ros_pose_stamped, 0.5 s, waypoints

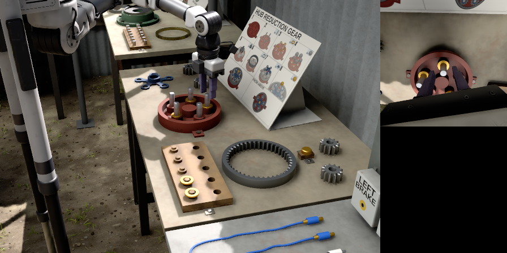R 657 -128 85, 1 0 -100, 7 -100 0, 41. Base. Camera -37 -1267 726, 42 76 -50, 87 -49 -1
pose: {position: {x: 0.6566, y: -0.1282, z: 0.0849}, orientation: {x: -0.999, y: -0.035, z: -0.003, w: 0.000}}
gripper: {position: 0.0415}
base: {forward: 0.0000, left: 0.0000, turn_left: 0.000}

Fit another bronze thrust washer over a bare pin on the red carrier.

pose: {position: {x: 0.5491, y: -0.2626, z: 0.1068}, orientation: {x: -0.992, y: -0.123, z: 0.001, w: -0.003}}
gripper: {position: 0.0445}
base: {forward: 0.0000, left: 0.0001, turn_left: 0.000}
